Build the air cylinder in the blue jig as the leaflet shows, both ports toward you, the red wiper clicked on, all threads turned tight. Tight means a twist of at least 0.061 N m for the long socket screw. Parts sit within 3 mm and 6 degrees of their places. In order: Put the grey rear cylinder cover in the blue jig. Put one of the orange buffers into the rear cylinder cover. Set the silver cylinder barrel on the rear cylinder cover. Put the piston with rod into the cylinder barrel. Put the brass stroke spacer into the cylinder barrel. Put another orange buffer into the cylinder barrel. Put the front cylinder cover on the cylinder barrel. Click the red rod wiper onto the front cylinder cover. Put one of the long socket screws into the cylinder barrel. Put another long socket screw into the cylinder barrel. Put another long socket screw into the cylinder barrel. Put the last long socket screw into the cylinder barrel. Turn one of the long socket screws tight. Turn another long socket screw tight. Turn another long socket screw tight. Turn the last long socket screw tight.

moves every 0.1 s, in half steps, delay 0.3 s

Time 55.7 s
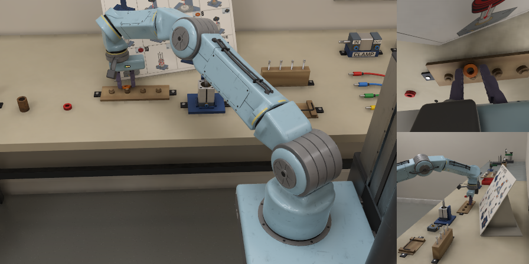C541 R442721558504600491599497516029e498648510

hold
hold
hold
hold
hold
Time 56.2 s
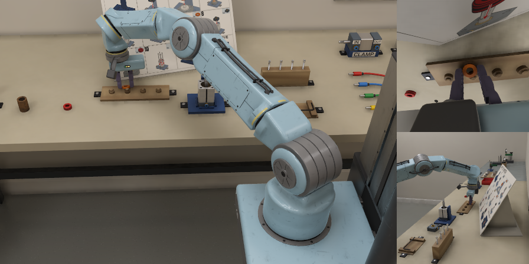C541 R442721558504600491599497516024e498648510

hold
R500486500
R504470499
R518448496502500502500
R535434492504500501500
R554428486509502502500e561396490
R567434481511504502500e572392484
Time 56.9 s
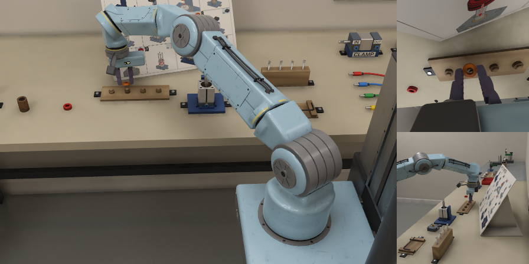C541 R443715558504600492599497516024e500643509

R579438478513504501500e574392473
R588440474515504501500e578392462
R598444472517504502500
R610446469519506502500
R614452468519506502500
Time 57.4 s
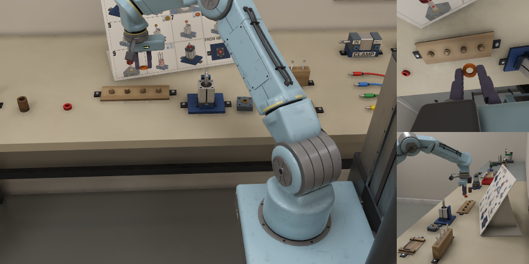C541 R462697553502600503599498513024e519613503

R610460469517506502500
R604470472517506502500
R589484476515504503500e553454443
R571498480511504502500
R546516488506502501500
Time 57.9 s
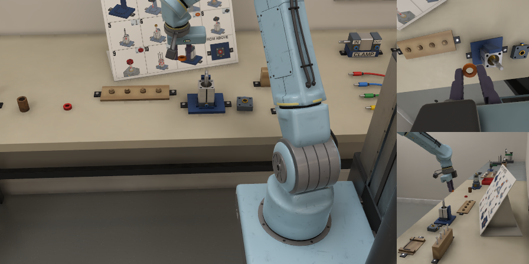C541 R489685546500598519600499507024e536593488

R527526492504500501500
R514528497
R504522499
R498512500
hold
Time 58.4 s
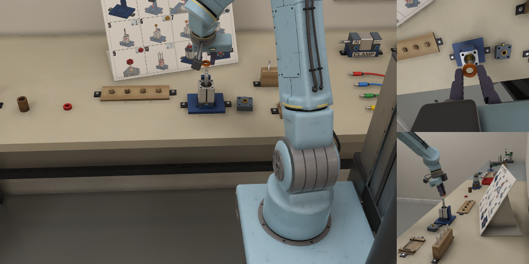C541 R504688541498596527600500505024e544586479

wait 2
R500502500
R500504500502502500500
R502506500
R502506500
R500506500
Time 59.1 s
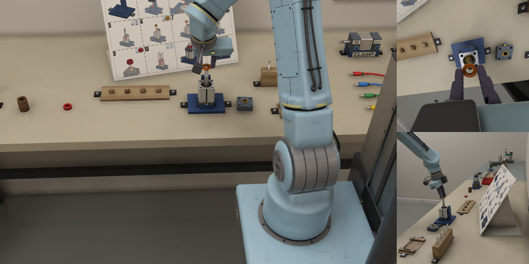C541 R503690541498596527600500505024e543586480

R500508500
R500508500
R500506500
R500508500
R500510500
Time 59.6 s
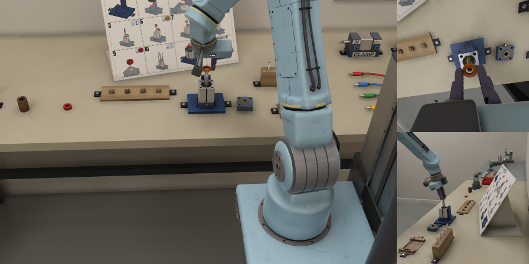C541 R504692541499596528600500504024e542587480

R500512500
R500512500
R500512500
R500510500
R500510500
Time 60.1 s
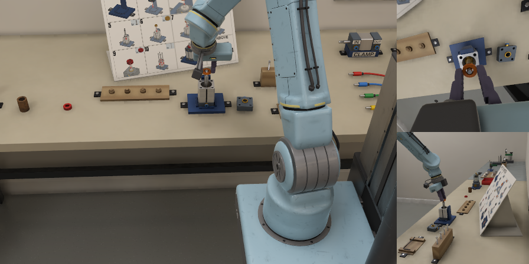C541 R504694541499596528600500505024e541588482

R500510500
R500512500
R500512500
R500512500
R500512500
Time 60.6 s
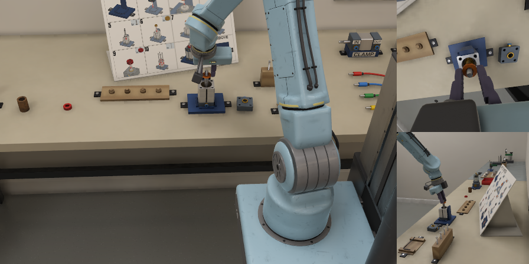C541 R504697541499596528600500505024e540589483

R500512500
R500510500
R500510500
R500512500
R500510500
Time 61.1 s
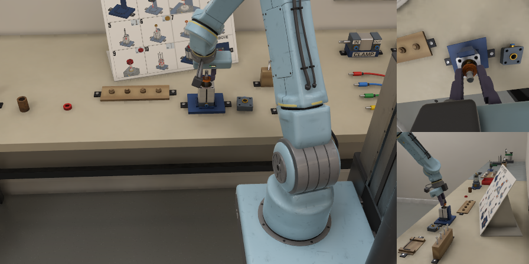C541 R504701541499596527600500505024e538590485

R500508500
hold
hold
hold
R500500500500500500510
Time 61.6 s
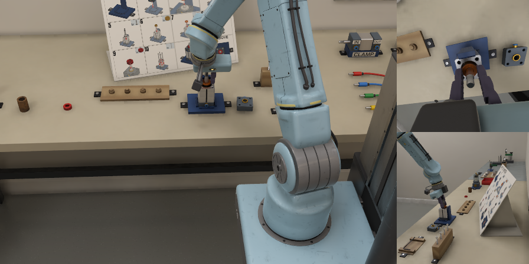C541 R504703541499596528600500505024e537591486

hold
hold
hold
hold
R496498501
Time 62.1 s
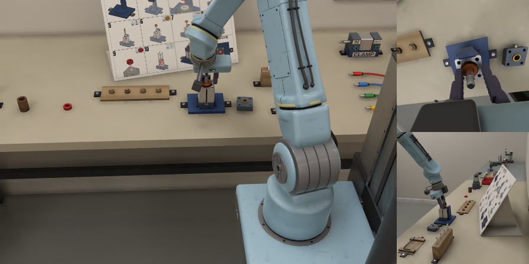C541 R504703541499596528600500505034e537591486

R496492501
R496480499
R500464498
R504442499500496498500
R508430500499484494500
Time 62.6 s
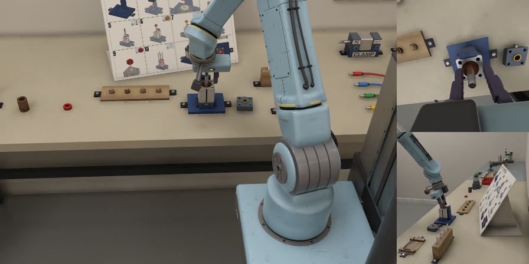C541 R503703541499596528600500504034e537591486

R516430500498464490500
R526442498495444485500
R533460499494430481500
R534480498494420481520e545496500
R536498498494416481500e547502510
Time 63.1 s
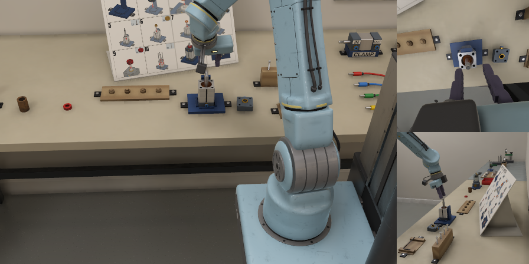C541 R505686541499597526597495523034e547585477

R540508497494416481500
R538514498494414483500
R538520498492414483500
R538526498493416485500
R538530498493414487500e545518527
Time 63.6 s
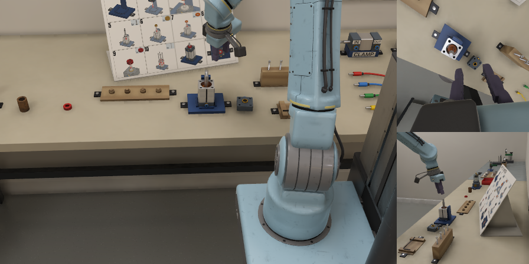C541 R514683540499598520559485579034e556585478

R538532498493414487500e547522528
R539534499493414489500e547526528
R536538498494416491500e547528528
R538542498492414492500
R538546498492412492500
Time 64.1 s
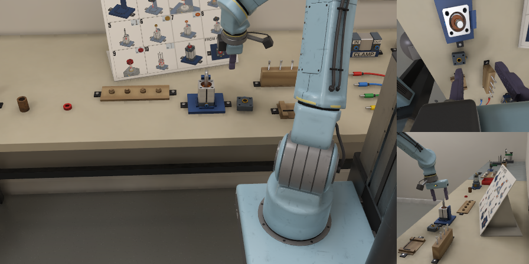C541 R526691540499599511473489596054e570590486

R538548498492412494500
R538550498493418495500
R534550498493424497500e546544533
R526546498494440499500
R518540500496458499500
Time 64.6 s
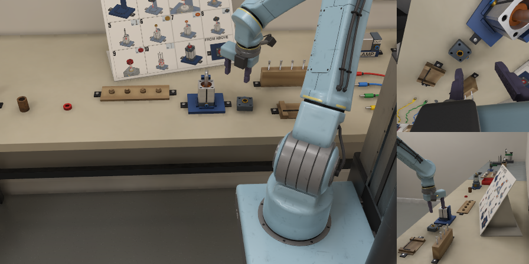C541 R535701539500600505415497553054e580597493

R510532500498476498500
R504522499
R500512500
hold
R500500500500500500500
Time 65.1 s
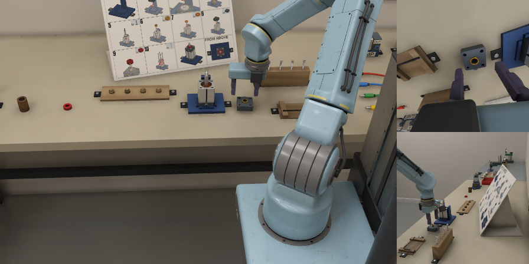C541 R542713539500600500400500506054e588607500

hold
hold
R502508498
R502518498
R502524500500498502500
R500526500
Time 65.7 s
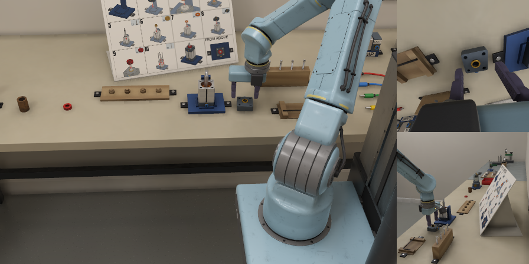C541 R542714539500600500400500505054e588607501

R502522500500500500500
R498516500500502500496
R496508501500500500500
hold
R498500500
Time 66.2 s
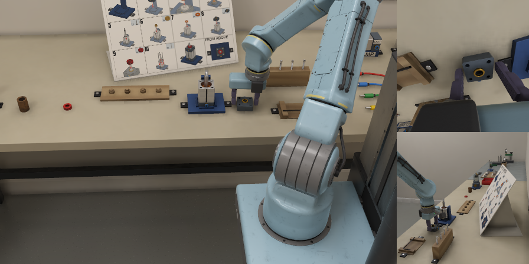C541 R542721538500600500400500505054e588610503

R498500500500500500460
R498500500500500500460
R500500500500500500460
R500500500500500500490
R500500500500500500490
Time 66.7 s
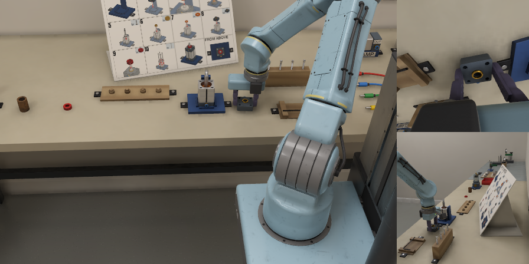C541 R541721538500600500400500505047e587611504

R500500500500500500490
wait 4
R500486500500502500500
R498472498500506500500
R490458500500522500500
R480450502500542500500e487472478
R469446501500564500500e474468477
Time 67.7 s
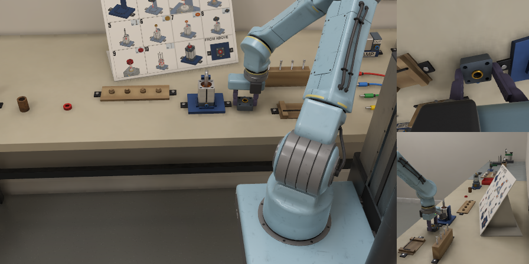C541 R541719538500600500400500506046e587609503

R461446501500580500500e462464476
R457448501500588500500e454462478
R458450503500592500500e452466478
R457456501500592500500e452470478
R457458501500592500500e452474480
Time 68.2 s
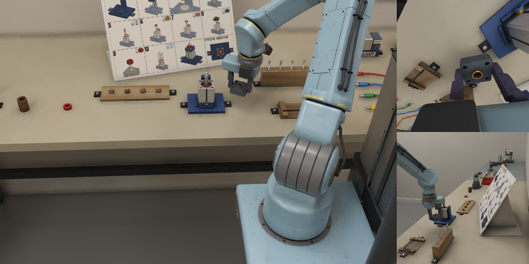C541 R535707539500600500413500549046e581602498

R457460501500592500500e452476480
R458462503502592500500e452478480
R456464504502592500500
R458466503500592500500
R457468501500592500500
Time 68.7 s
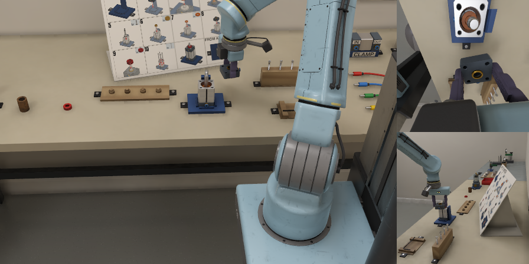C541 R524695539500600500482500598046e568594492

R457470501500590500500
R458472503500590500500e461494490
R460478503500590500500e464496494
R460484503500588500500e462498494
R463492500500580500500e464502496
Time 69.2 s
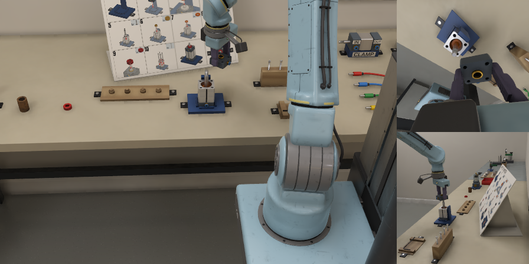C541 R512686540501600500564499577046e555590487

R474506502500558500500
R482518502500538500500
R492524502500518500500
R498524500
R502514500
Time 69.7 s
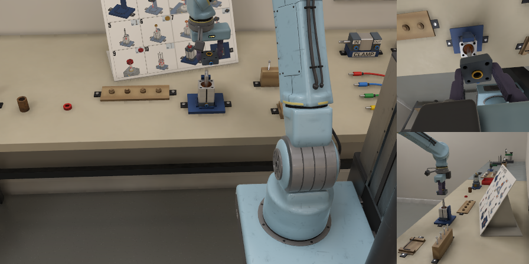C541 R502684541501600500600499510046e545590487

R500504500
hold
hold
R500502500
R500504500
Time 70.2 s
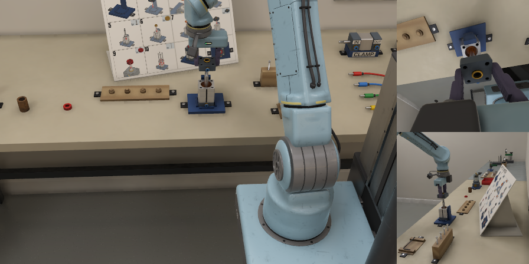C541 R501688541501600500600499505046e544592488

R500506500500502500500
R500506500
R500506500
R500506500
R500506500
R500506500
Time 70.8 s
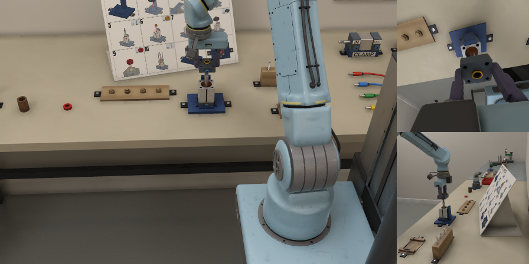C541 R501689541501600500600499504046e544592489

R500508500
R500510500
R500510500
R500510500
R500510500
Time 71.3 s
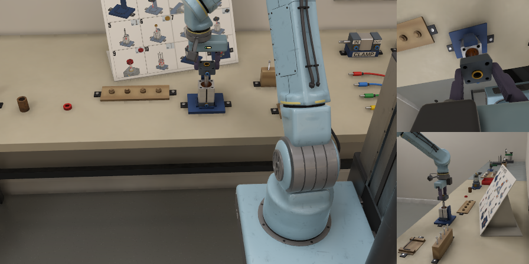C541 R501691541501600500600499504046e543593489

R500510500
R500510500
R500512500
R500512500
R500510500
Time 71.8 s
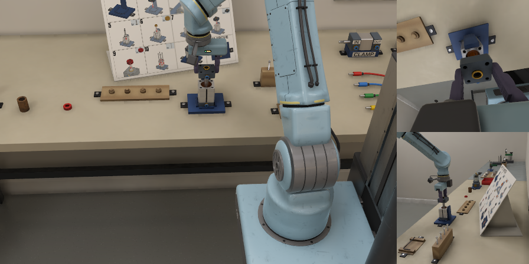C541 R501694541501600500600499504046e543594491

R500510500
R500510500
R500510500
R500510500
R500510500
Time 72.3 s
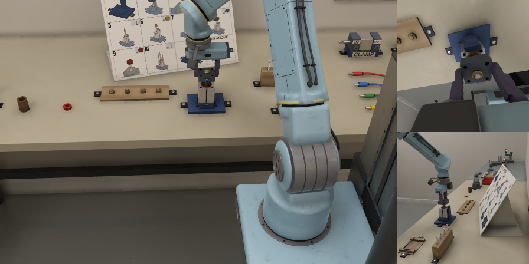C541 R501698541501600500600499504046e542595493

R500508500
R500506500
R500506500500500502500
R500506500
R500506500
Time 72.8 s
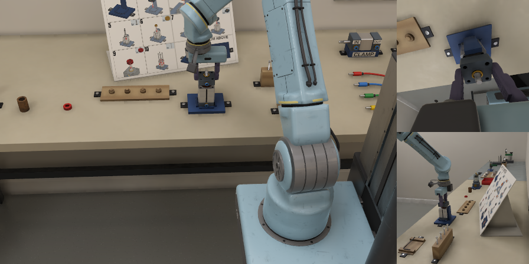C541 R501700541501600500600499504046e541596494

R500506500
R500506500
R500506500
R500508500
R500508500
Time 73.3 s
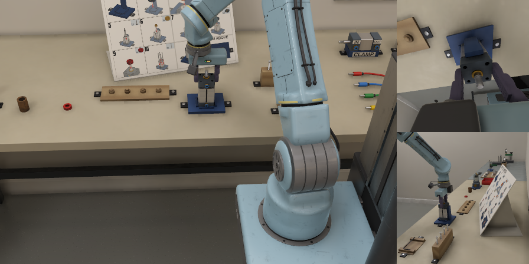C541 R501702541500600500600500504046e541597495

R500506500
R500508500
R500500500500500500500
hold
hold
hold
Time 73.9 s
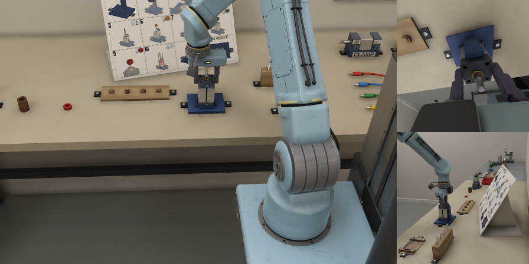C541 R501703541500600500600500504046e541597495

hold
R500500500500500500510
hold
hold
hold
hold
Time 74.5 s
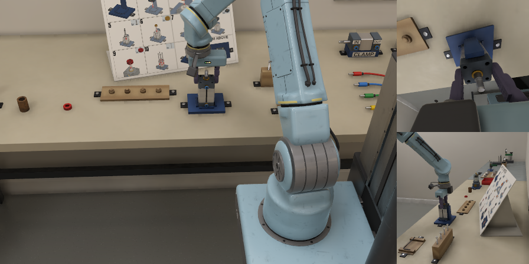C541 R501703541500600500600500504047e541597495

R498498500
R496496501
R496486501
R498472500
R494450499
R485434499
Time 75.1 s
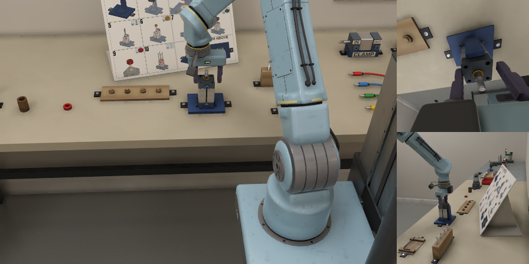C541 R500703541500600500600500504056e540597495

R456434496502498500500
R423448495504496501500
R392472494504494501500e453512502
R380492494504492501481e440528514
R374508496507492503500e428536516
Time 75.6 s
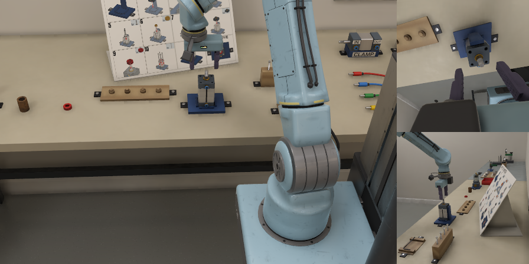C541 R496689541501600501600499505056e540593489

R371518492507494503500e420544516
R373528492506494501500e415552515
R378534495506494501500e414558511
R375538493507494503500e412566508
R378540495507494503500e411572504
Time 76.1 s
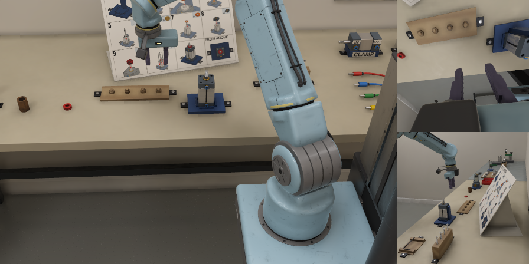C541 R463687539499600506599500511037e522600491

R378544495507494503500e408584500
R380548494507494503500e408592494
R394548495506496501500e415596488
R405546497506496501500e423600485
R418542498506496501500
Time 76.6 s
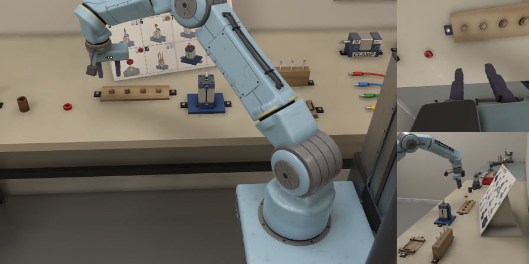C541 R426699537498599512598500517037e493625493

R432538499504496501500
R448536497502496502500
R463536500502498502500
R475536499
R488530501
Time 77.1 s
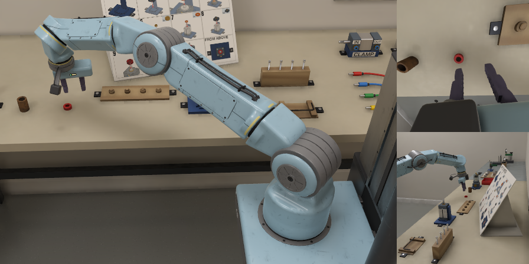C541 R404710536497599516598499521037e475653488

R496524501
hold
hold
R500500500
hold
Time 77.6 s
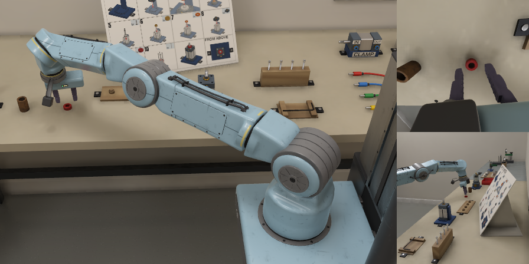C541 R399718536497599517598499521037e471665485

R500502500
R500510502
R500520502500498500500
R500524502
R500522500500500500490
R504512501
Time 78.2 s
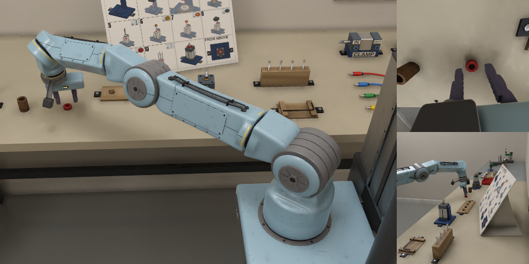C541 R399720536497599517598500522037e471665486

R506504501
hold
R500500500
hold
R500500500500500500472
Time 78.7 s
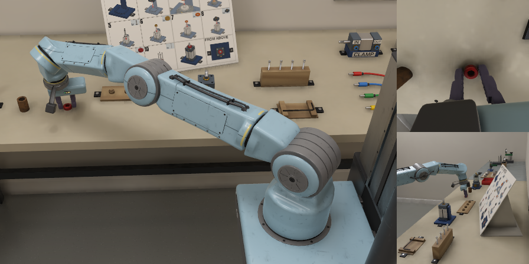C541 R400724537497598517598500522027e472664487

hold
hold
hold
hold
hold
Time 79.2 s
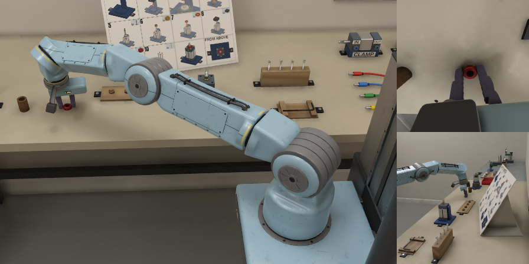C541 R400724537497599517598500522024e472664487

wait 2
R502486500
R506470501
R521458501
R535456502500502500500
R546452502
